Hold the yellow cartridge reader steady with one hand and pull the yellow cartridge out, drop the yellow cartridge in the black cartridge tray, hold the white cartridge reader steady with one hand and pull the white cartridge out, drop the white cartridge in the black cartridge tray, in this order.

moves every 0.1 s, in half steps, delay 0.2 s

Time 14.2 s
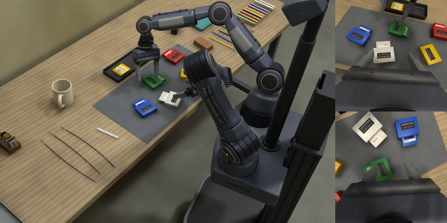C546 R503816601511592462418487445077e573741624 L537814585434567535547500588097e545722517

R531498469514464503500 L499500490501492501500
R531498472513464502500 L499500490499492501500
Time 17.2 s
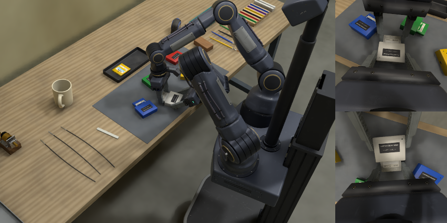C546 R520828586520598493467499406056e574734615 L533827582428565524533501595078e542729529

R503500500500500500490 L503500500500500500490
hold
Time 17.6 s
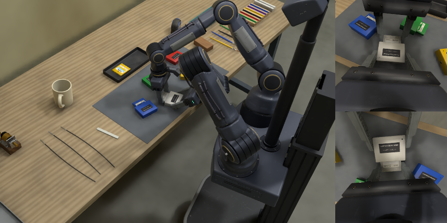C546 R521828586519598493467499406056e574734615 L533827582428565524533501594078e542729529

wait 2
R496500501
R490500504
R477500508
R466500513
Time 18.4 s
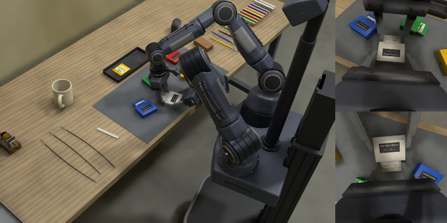C546 R519828587521598492467500405056e572736614 L532827582428565524532501595078e542729529

R479498506
R490494504 L504500499
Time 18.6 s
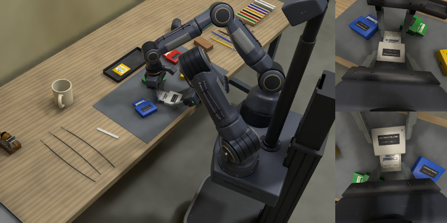C546 R514828589520598493467500406056e570738614 L532827582428565524533501595078e542729529

R497478500
R499462499 L501500499501500499519
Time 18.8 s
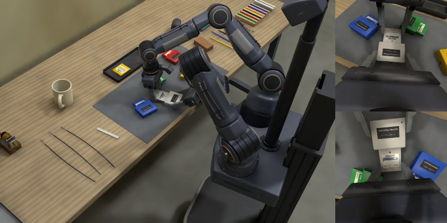C546 R512828589520598493467500406056e569739614 L533827582428565524533501594078e542729529

R500458497
R501466499
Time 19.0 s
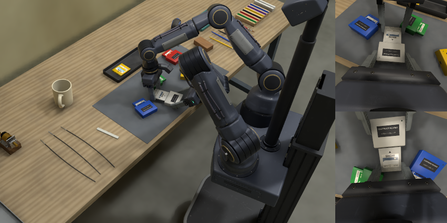C546 R512826589519598493467500406056e570737613 L533827582428565524533501594078e542729529

R503480500
L501498499
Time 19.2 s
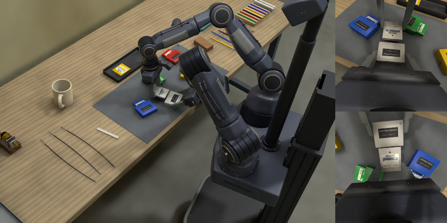C546 R512822589519598493467499406056e571736613 L533827582428565525533500594090e542729529

R501498499
hold
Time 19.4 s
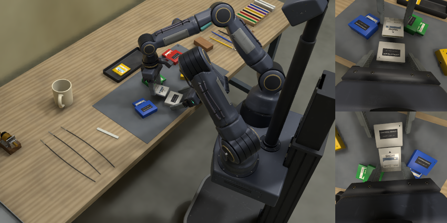C546 R512820589519598493467500406056e572736613 L533827582428565525533500594097e542729529

hold
hold
R501498501500502500500 L504488499
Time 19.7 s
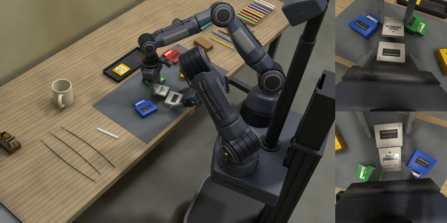C546 R512820589519598493467500406056e572736613 L533827582428565525533500594097e542729529

R500498506500506500500 L509476498
R495496518500516500500 L513460496
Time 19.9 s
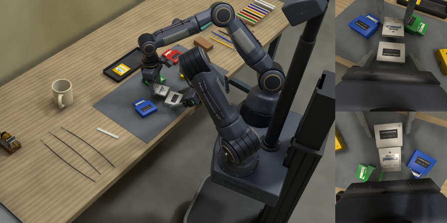C546 R512820589519598493467500406056e572736613 L533826582428565525533500594097e542729528

R490494528500526500500 L512446495
R487496533500532500500 L512436495
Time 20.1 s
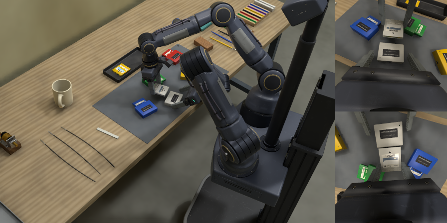C546 R511820591519598492462500408056e572736614 L534822581428565525533500594097e544726525

R487498539501536501500e502510520 L512430495
R487500542500538500500 L513420496
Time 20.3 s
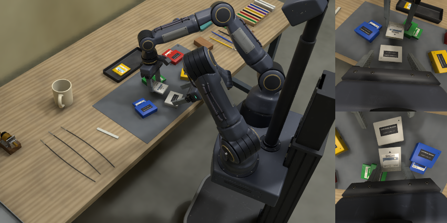C546 R509819595518598489451500413056e572736615 L535815581428565525533500594097e546722520

R486498540500540500500 L513418496
R486498540500540500500 L510438496
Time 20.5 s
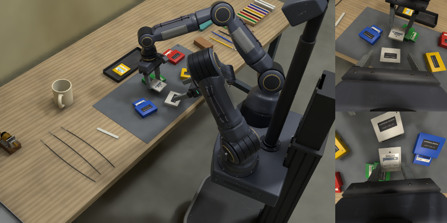C546 R508819600516598487439500421056e572738617 L536807581428565525533500594097e550719513

R486498540501538501500 L504466496
R484500542501538501500 L501486499
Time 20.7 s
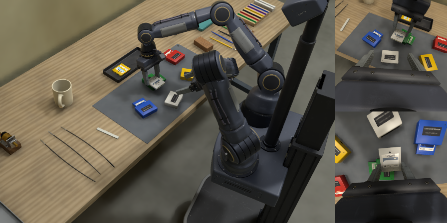C546 R506819604514598485428500431056e572738619 L537800580428565525533500594097e552716508

R484498542500538500500
R484498542500538500500
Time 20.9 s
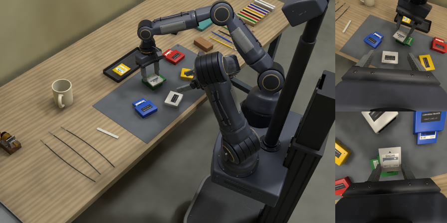C546 R504819609512598483419500442056e573739620 L537798580428565525533500594097e553716507

R484500542500540500500
R484500542500540500500
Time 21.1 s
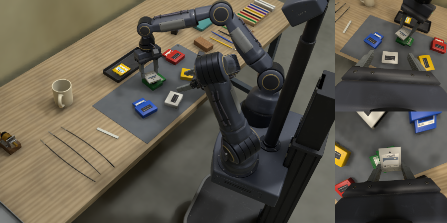C546 R503819613510598482411500454056e572740621 L537798580428565525533500594097e553716507

R485500543501538501500
R484498542501538501500 L501498499
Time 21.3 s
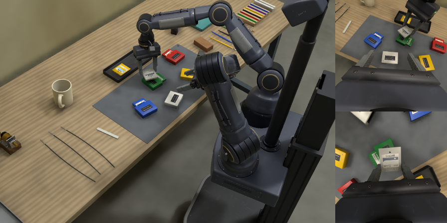C546 R501819618507598480405500468056e572741622 L537798580428565525533500594097e553716507

R484496542500538500500
R486498540500538500500
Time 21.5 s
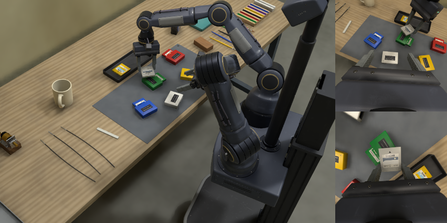C546 R499819623503598480402500482056e572742623 L537798580428565525533500594097e553716507

R485500543500540500500
R485500543501540501500
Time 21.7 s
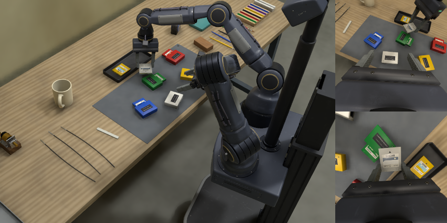C546 R497819627501598480400500496056e572743624 L537798580428565525533500594097e553716507

R485498543501538501500
R484496542500538500500
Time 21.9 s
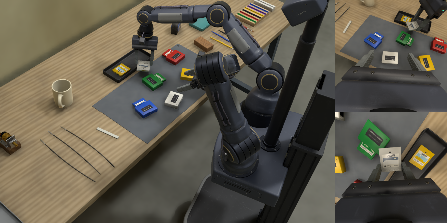C546 R496820632498598480401500511056e571744625 L537798580428565525533500594097e553716507

R484498542500538500500
R485500543501538501500
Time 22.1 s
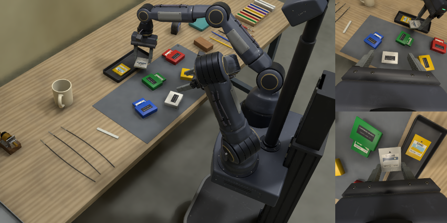C546 R494819637495598480403500525056e570746626 L537798580428565525533500594097e553716507

R484498542501538501500
R485500543500538500500
